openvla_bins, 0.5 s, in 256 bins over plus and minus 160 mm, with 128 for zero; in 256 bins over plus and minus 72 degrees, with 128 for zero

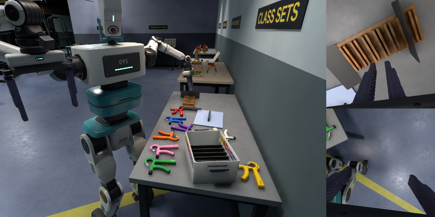R -341 1 553, 1 92 40, -70 30 -65, 128. L 244 -170 1569, 21 92 34, 50 -40 77, 20. Base. Camera 606, -1 -92 -40

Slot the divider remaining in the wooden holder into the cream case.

128 128 128 128 128 128 255 134 102 191 121 102 115 39 128 128 128
